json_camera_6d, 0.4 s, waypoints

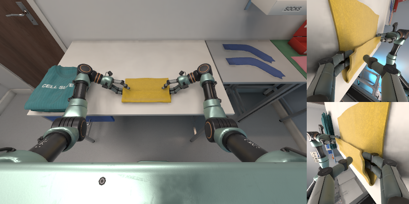R 78 -79 722, -85 34 41, 52 41 75, 23, tips 0 -21 146, 12 19 146, -12 19 146. L -168 -77 721, 85 33 42, 53 -41 -74, 23, tips 0 21 145, 12 -19 147, -12 -19 146. Base. Head 0 58. Camera 1409, 0 -53 -85
{"right": {"position": [0.078, -0.079, 0.722], "rotation": [-0.088, -0.846, 0.526, 0.523, 0.410, 0.747], "gripper": 0.023, "thumb": [0.000, -0.021, 0.146], "index": [0.012, 0.019, 0.146], "middle": [-0.012, 0.019, 0.146]}, "left": {"position": [-0.168, -0.077, 0.721], "rotation": [0.077, -0.848, 0.524, 0.529, -0.411, -0.742], "gripper": 0.023, "thumb": [0.000, 0.021, 0.145], "index": [0.012, -0.019, 0.147], "middle": [-0.012, -0.019, 0.146]}, "base": [0.000, 0.000, 0.000], "head": [-0.001, 1.011]}

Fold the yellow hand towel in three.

{"right": {"position": [0.085, -0.079, 0.723], "rotation": [-0.087, -0.845, 0.527, 0.523, 0.411, 0.746], "gripper": 0.027, "thumb": [0.000, -0.021, 0.145], "index": [0.012, 0.023, 0.147], "middle": [-0.012, 0.022, 0.147]}, "left": {"position": [-0.175, -0.077, 0.722], "rotation": [0.077, -0.848, 0.525, 0.529, -0.411, -0.742], "gripper": 0.024, "thumb": [0.000, 0.022, 0.145], "index": [0.012, -0.020, 0.147], "middle": [-0.012, -0.020, 0.146]}, "base": [0.000, 0.000, 0.000], "head": [-0.001, 1.011]}
